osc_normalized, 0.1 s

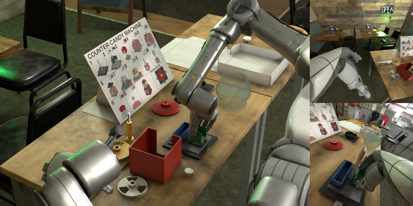R 517 -239 71, 26 0 -97, 1 -100 0, 35, tips 15 26 133, 25 77 135, 6 77 135, -12 77 131. L 443 450 392, 8 -54 -84, -99 -14 0, 104, tips 9 10 133, 25 -112 135, 6 -113 135, -11 -113 131. Base. Camera -109 1046 1092, 45 -71 -54, -85 -53 0

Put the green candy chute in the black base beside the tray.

[0.000, 0.000, -0.023, 0.000, 0.000, 0.000, 0.62, 0.000, 0.006, 0.000, 0.000, 0.000, 0.000, 0.000, 0.000, 0.000, 0.000, 0.000, 0.000, 0.000, 0.000, 0.000, 0.000, 0.000, 0.000, -1.00, 0.000, 0.000, 0.000, 0.000, 0.000, 0.000, 0.000, 0.000, 0.000, 0.000, 0.000, 0.000, 0.000, 0.000, 0.000]
